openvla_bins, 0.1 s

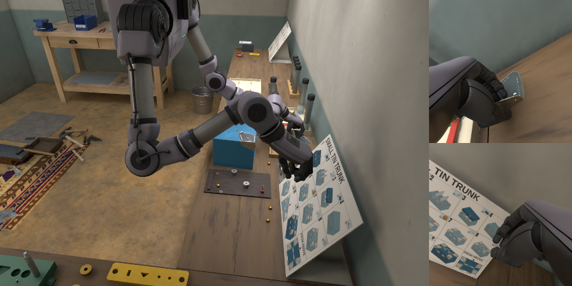R 210 85 786, 5 84 54, 97 7 -21, 6, tips 15 36 124, 21 58 125, 5 57 126, -11 40 66, -27 38 59. L 415 -36 1517, 12 83 55, -99 14 1, 17, tips 15 -31 125, 22 -63 125, 5 -63 125, -11 -40 66, -27 -38 59. Base. Camera 1623, 0 -84 -55

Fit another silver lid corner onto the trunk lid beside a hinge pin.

128 128 128 128 128 128 16 128 128 128 128 128 128 128 128 128 128 128 128 128 128 128 128 128 128 128 128 128 41 128 126 128 128 130 128 128 129 128 128 128 128 128 128 128 128 128 128
